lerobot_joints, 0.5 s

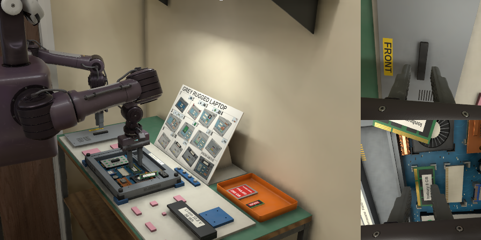R joints 99 -1 -112 87 -67 7 84, 436 64 837, 4 0 -100, -100 -8 -4, 28. L joints 109 79 -122 93 -77 3 -72, 423 478 850, 0 0 -100, 7 -100 0, 29. Torso joints 683. Base. Camera -70 -1274 1564, 43 83 -36, 89 -46 1
{"right_j1.pos": 98.9, "right_j2.pos": -0.9, "right_j3.pos": -112.4, "right_j4.pos": 87.4, "right_j5.pos": -67.4, "right_j6.pos": 7.4, "right_j7.pos": 84.2, "right_grip.pos": 25, "left_j1.pos": 109.4, "left_j2.pos": 78.9, "left_j3.pos": -121.8, "left_j4.pos": 93.3, "left_j5.pos": -76.9, "left_j6.pos": 2.8, "left_j7.pos": -72.0, "left_grip.pos": 26, "t1.pos": 682.5, "forward.pos": 0.0, "left.pos": 0.0, "turn_left.pos": 0.0}

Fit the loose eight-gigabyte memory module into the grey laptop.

{"right_j1.pos": 97.8, "right_j2.pos": -1.1, "right_j3.pos": -112.9, "right_j4.pos": 86.9, "right_j5.pos": -67.3, "right_j6.pos": 8.4, "right_j7.pos": 83.7, "right_grip.pos": 0, "left_j1.pos": 109.7, "left_j2.pos": 79.2, "left_j3.pos": -121.7, "left_j4.pos": 93.6, "left_j5.pos": -77.2, "left_j6.pos": 2.7, "left_j7.pos": -71.9, "left_grip.pos": 26, "t1.pos": 682.0, "forward.pos": 0.1, "left.pos": 0.0, "turn_left.pos": 0.0}
